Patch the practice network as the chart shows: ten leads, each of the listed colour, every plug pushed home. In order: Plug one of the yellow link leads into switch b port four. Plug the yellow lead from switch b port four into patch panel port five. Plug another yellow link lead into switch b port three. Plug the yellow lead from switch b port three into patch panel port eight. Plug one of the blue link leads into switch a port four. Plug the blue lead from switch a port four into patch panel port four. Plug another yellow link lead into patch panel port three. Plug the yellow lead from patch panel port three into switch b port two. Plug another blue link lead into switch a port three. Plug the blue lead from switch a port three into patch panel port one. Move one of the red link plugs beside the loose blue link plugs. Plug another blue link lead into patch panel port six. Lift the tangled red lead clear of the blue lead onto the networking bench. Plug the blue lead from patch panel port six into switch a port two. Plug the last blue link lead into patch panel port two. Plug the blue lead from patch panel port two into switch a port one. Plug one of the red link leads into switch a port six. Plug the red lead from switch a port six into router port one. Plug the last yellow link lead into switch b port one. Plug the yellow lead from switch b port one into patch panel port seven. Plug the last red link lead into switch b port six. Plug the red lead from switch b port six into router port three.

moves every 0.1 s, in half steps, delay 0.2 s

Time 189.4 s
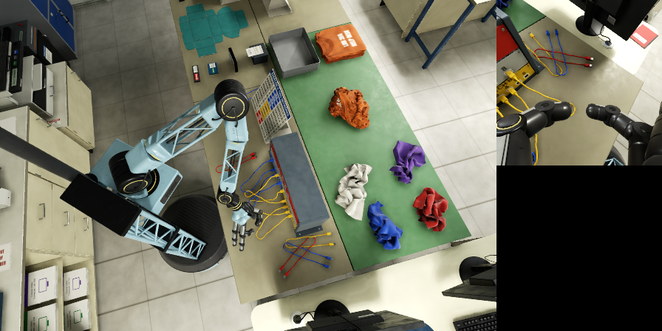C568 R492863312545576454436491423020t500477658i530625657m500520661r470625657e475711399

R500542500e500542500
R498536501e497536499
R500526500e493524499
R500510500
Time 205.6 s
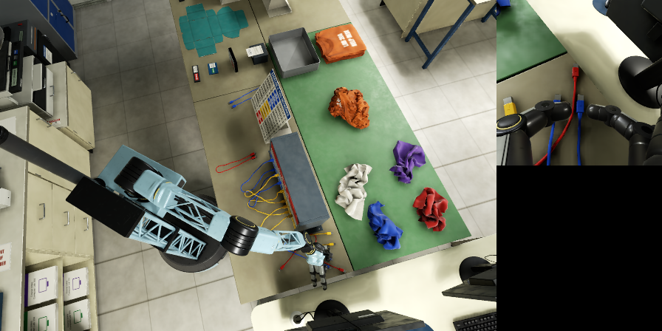C568 R584903270560571463460486409020t500477658i530625657m500521660r470624658e477760288

hold
hold
hold
R497500499
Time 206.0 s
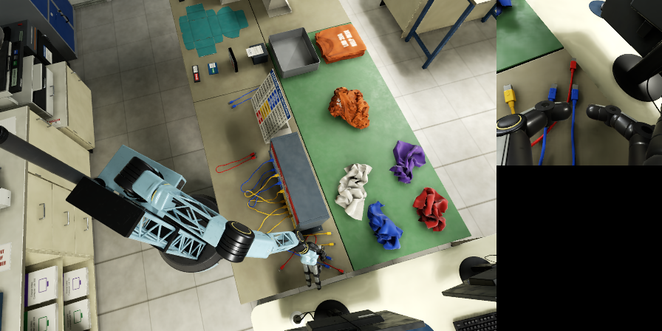C568 R580903270561570462460486410020t500477658i530625657m500521660r470624658e475759285

hold
R500500500
Re503494507
Re517490527
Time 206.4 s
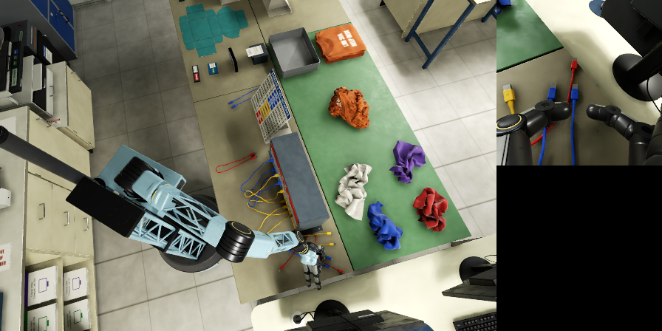C568 R580903269560570462460486410020t500477658i530625657m500521660r470624658e475759285

Re526482545
Re528478555
Re530482559
R497500499e527484558
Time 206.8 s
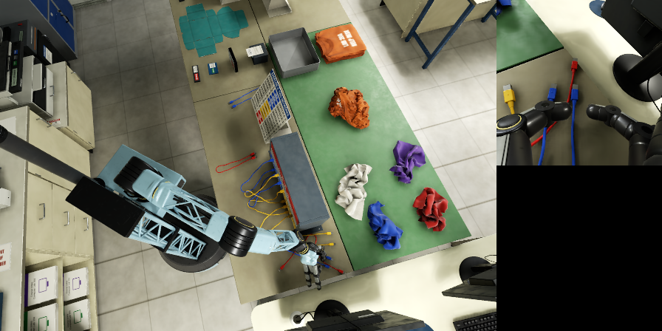C568 R580903270561570462460486410020t500477658i530625657m500521660r470624658e479756292

Re527490558
R500498500498500501500e526490559
Re522490556
Re523496558
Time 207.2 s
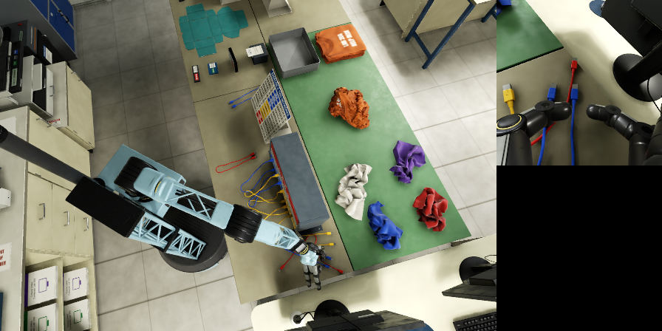C568 R580903269561570462460486409020t500477658i530625657m500521660r470624658e484753303

R497500499e520496557
Re520500557
Re518500558
Re518504556
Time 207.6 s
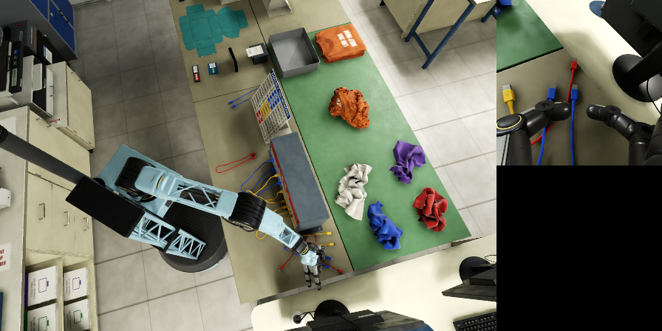C568 R580903269561570462460486409020t500477658i530625657m500521660r470624658e487753311

Re516506552
R500500500e515508550
Re513508551
Re512510549
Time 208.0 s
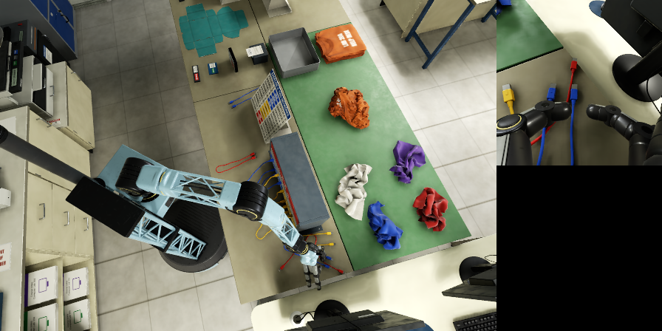C568 R580903270561570462460486409020t500477658i530625657m500521660r470624658e490753323

Re511512548
R499498498499496498500e506506526
R497502499499488498500
R495506498500480500500
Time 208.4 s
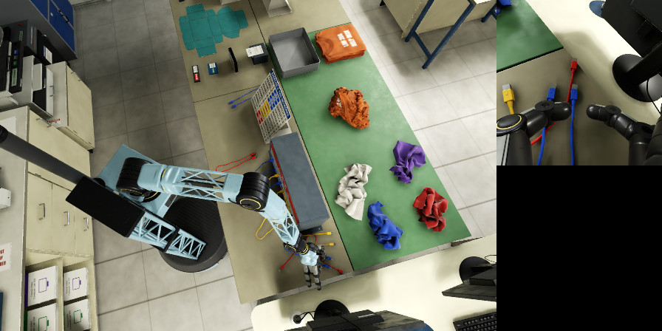C568 R580903270561570463461486409020t500477658i530625657m500521660r470624658e492755331

R495508498500474500500
R495510498500470500500
R494512501502466499500
R493514499502464499500
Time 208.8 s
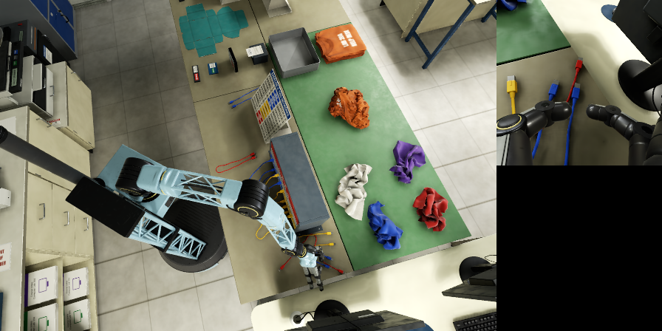C568 R579905269566570471474485405020t500477658i530625657m500521660r470624658e490755323

R495514498502464499500
R496518500502468499500
R497524499502474499500e472528431
R496530500502482499500e482530458
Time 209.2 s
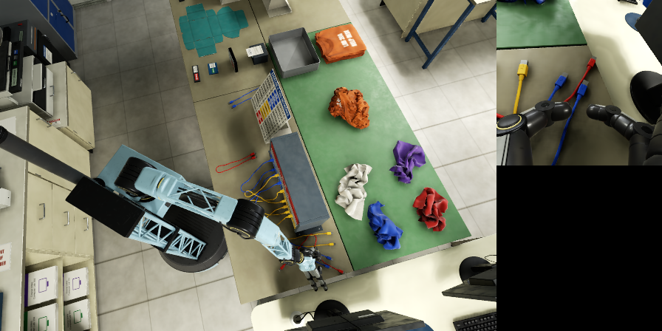C568 R578908270571570487497484401020t500477658i530625657m500521660r470624658e485756305

R498530501502488499500e490532474
R498520501e494524483
Re498514492
R497506499
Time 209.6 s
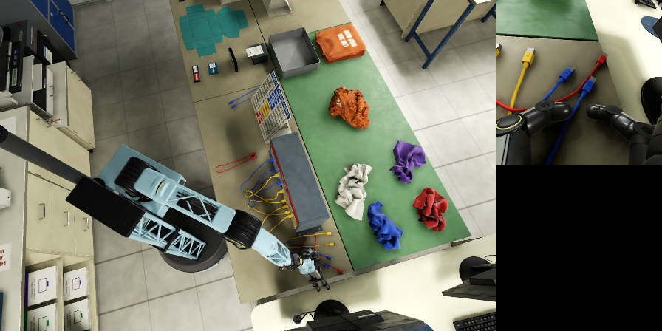C568 R578913270572569495508485401020t500477657i530625657m500521660r470624658e481762295

Rt500500501
hold
R495506494
R491506485
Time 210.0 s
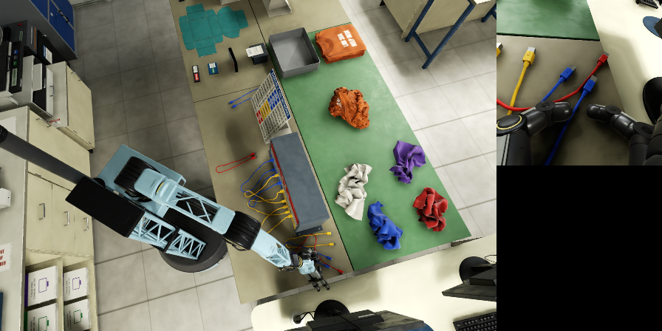C568 R578913270572569496508486401019t500478657i530625657m500521660r470624658e481763295

R486506471
R483506464t500499502
R482506462
R485506467
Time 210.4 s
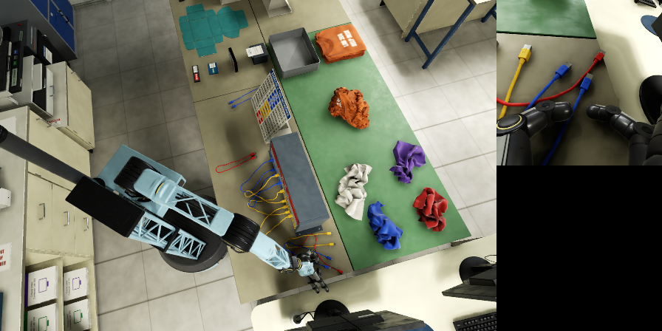C568 R577913266572569496508486401019t500478657i530625657m500521660r470624658e480763293

R488496475
R493476486500502500500
R501460497500510500500
R506456504500520500500t500500499
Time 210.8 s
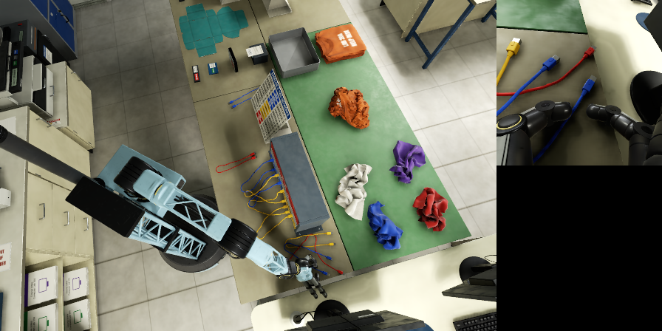C568 R574912260572570495508486401020t500477659i530625657m500521660r470624658e477761287

R510468506498530501500
R511480504498534501500
R509486505498532501500
R506490504498526501500
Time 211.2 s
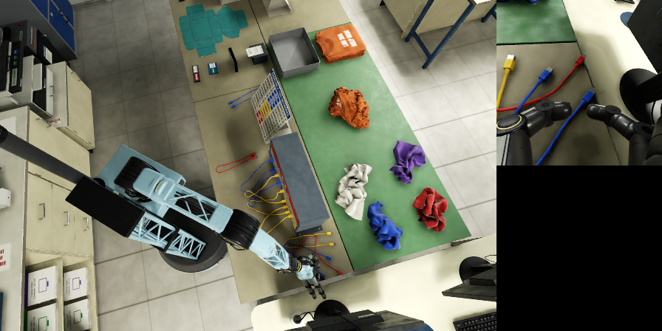C568 R575905261570570483490486401020t500477658i530625657m500521660r470624658e482754299

R505494502498518501500
R503498501
hold
hold
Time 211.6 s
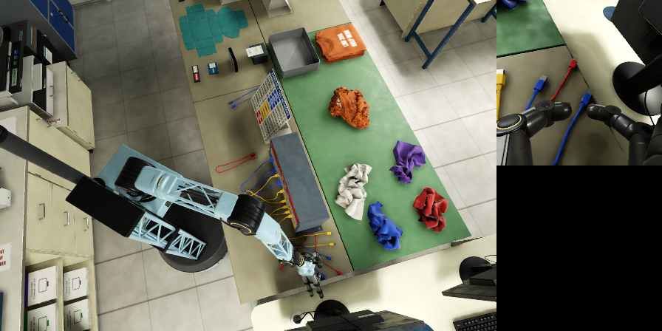C568 R576903261567570474478486404020t500477658i530625657m500521660r470624658e486753309

hold
hold
R498500501
hold
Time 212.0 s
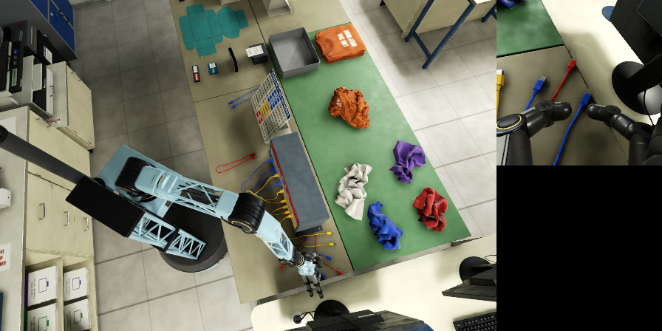C568 R576904261567570474477486404020t500477658i530625657m500521660r470624658e486753310

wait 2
R503504496500508500500
R506508493500516500500
R508514489500522500500
R509514487498526501500
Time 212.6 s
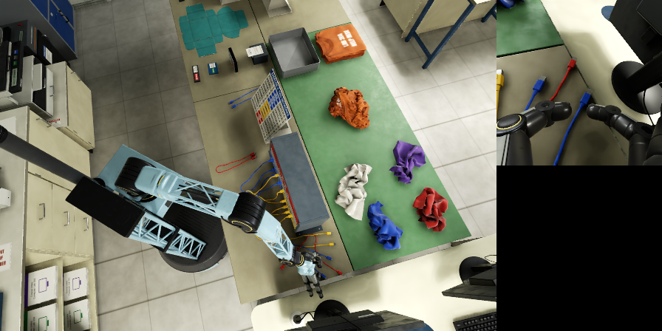C568 R576904261566570473476486404020t500477658i530625657m500521660r470624658e487753311

R508514485498528501500
R510514489497526499500
R508520489497524499500
R507524492498518501500
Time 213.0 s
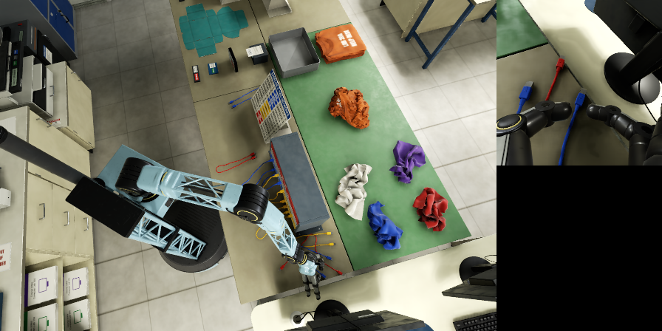C568 R578907258560570461458486410020t500477658i530625657m500521660r470624658e492761324

R506526495498512501500e513544547
R503522496
R502514499
hold
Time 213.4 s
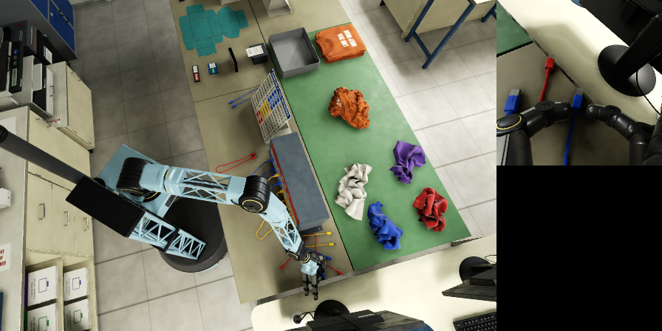C568 R579912256555570455449486415020t500477658i530625657m500521660r470624658e494769332

hold
Rt500501500m500499500
Rt500505500m500495500
hold
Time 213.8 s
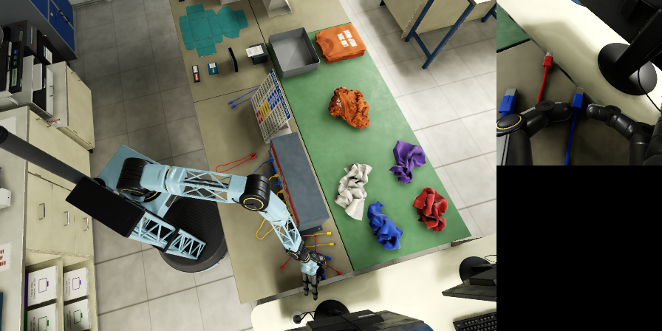C568 R580913256555570454448486416020t500477657i530625657m500521660r470624658e494770333

Rm500495500
Rt500503500m500495500
Rt500503500m500495500
Rt500503500m500495500
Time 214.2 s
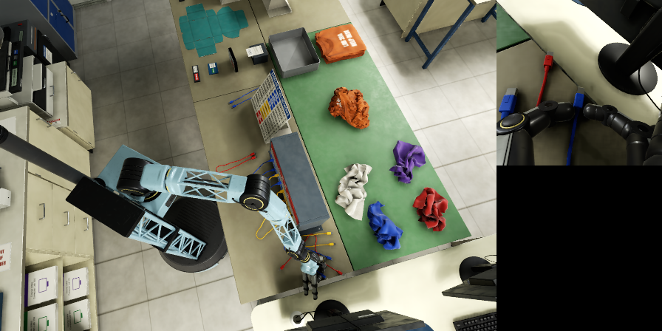C568 R580913256555570454448485416009t500482658i530625657m500515660r470624658e494770333

Rt500501499i500499501m500496498r500500499
Rt500508495i500494505m500486491r500497502
Rt500513491i500493506m500477484r500494505
Rt500515490i500492506m500476483r500493505
Rt500515491i500492506m500477485r500494504
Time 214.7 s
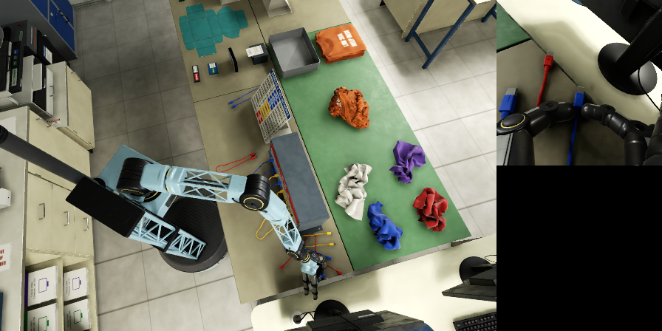C568 R580913256555570454448485416006t500482658i530622659m500512659r470618662e494770333

Rt500517490i500492506m500475484r500496503
Ri500492505r500499500
Ri500492505m500475483r500501499
Ri500492505
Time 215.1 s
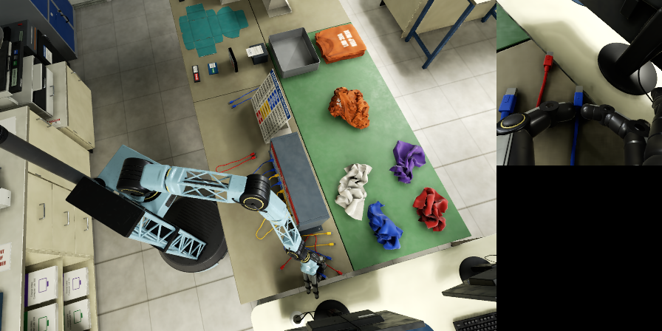C568 R580913256555570454448485416006t500483658i530612667m500512660r470607671e494770333

R500500500i500492505r500503498
R496484502t500517489i500492505
R489466505i500493504
R481446511t500514491i500494503m500479487r500503498
